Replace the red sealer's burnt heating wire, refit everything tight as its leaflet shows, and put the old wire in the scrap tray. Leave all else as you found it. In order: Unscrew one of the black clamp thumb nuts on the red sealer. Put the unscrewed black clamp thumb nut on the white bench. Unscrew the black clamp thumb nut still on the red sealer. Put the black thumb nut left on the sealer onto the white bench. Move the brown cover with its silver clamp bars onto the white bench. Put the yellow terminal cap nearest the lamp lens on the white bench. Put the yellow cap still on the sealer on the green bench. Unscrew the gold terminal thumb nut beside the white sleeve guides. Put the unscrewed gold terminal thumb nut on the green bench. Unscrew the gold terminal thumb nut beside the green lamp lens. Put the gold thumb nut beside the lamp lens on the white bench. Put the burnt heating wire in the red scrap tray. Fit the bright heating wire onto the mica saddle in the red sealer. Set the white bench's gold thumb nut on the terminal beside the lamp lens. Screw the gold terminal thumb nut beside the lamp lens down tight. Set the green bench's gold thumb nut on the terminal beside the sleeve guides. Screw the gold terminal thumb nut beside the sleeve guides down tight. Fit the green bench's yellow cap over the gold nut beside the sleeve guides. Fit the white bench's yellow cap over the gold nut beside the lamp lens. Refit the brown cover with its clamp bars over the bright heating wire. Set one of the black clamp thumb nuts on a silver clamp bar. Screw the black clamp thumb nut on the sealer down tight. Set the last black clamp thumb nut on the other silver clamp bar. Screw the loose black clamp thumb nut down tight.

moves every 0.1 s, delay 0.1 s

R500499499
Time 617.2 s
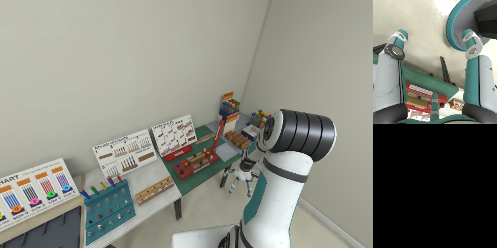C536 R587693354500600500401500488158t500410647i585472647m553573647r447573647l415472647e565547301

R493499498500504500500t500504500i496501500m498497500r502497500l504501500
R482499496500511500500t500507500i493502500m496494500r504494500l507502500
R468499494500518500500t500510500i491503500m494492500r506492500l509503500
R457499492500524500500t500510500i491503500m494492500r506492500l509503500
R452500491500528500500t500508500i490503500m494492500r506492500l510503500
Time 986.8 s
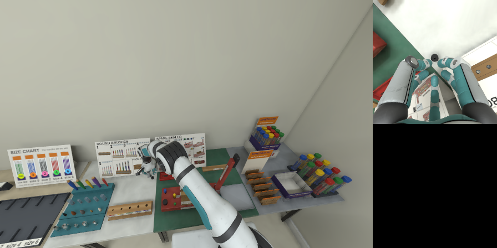C536 R436719385500600500487500599029t500477647i522493647m513518647r486518647l478493646e492596324

R501523500
R502532500
R501533500
R501527499
R501517499
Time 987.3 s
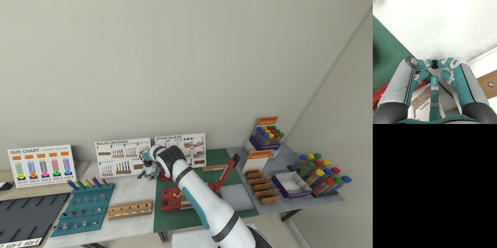C536 R436732385500600500487500599029t500477647i522493647m513518647r486518647l478493646e491605326

R501507500
R502502499
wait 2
Rt500502500i498500500m499498500r501499500l501501500
Rt500505500i495501500m497496500r503496500l504502500
Rt500505500m497496500
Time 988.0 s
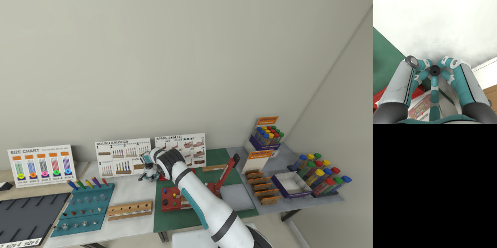C536 R436737385500600500487500599029t500477647i521493647m513518647r487518647l479493646e490609326

Rt500506500i495502500m497495500r503496500l505501500
Rt500501500i494502500m498497500r501500500l505501500
Rt500500499i499500499m500499499l505501500
R501499499t500506497i493503496m495493496r506493496l506502497
R501495499t500512494i486505491m491487491r510487491l512504492
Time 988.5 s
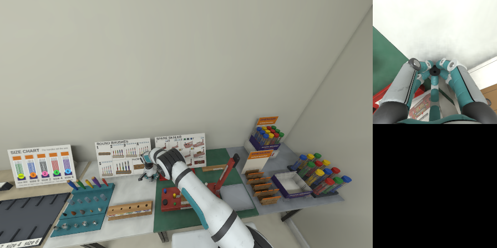C536 R436736385499600500487499599022t500481647i517494648m511515648r488516648l483495648e490609326

R501489499t500515492i481507488m488483488r512483488l517506488
R501482499l517505489
R501477499
R500477500t500513493
R501482499l516504490
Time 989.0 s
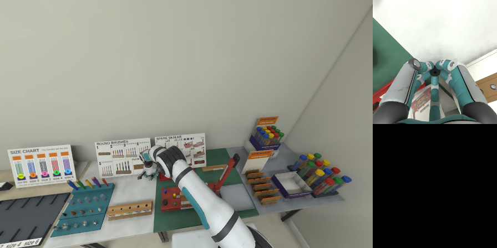C536 R436730385499600501487499599019t500483646i516494646m510514647r490514647l484496646e491603325

R501490499
R501495499
hold
hold
R503484498500493500500
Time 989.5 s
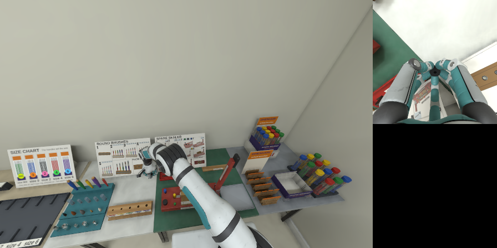C536 R436725385500600501487499599019t500483646i516494646m510514647r490514647l484496646e492600325

R507469496500484500500
R517460490500473500500i483508489m488484488l517503490
R528462482500465500500
R538472476500462500500
R545485472499461500500
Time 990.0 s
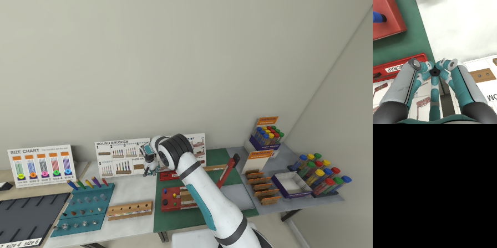C536 R445709380499600501446499584019t500483646i516494646m510514646r489514647l484495646e497584321

R549495470499461499500
R549498469500461499500
R549499469500461500500
R549499469500461500500
R549499469500461499500
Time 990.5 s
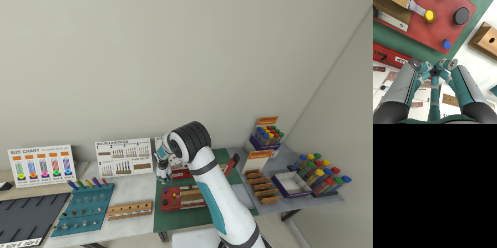C536 R471707364499600500404499527019t500483646i516494646m510514646r489514647l484495646e508566314

R549499469500461499500
R549499469499461499500
R549499469499461499500
R549499470500460500500
R548500470500461500500i483509489m489484489
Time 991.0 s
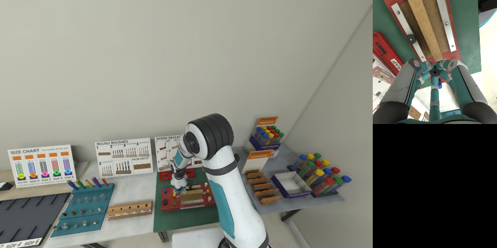C536 R497707348500600499410499456019t500483646i516494646m510514646r489514647l484495646e520555309

R544506472500463499500
R537513476500466499500
R523519485500475500500
R509521494500485500500
R502513499500493499500
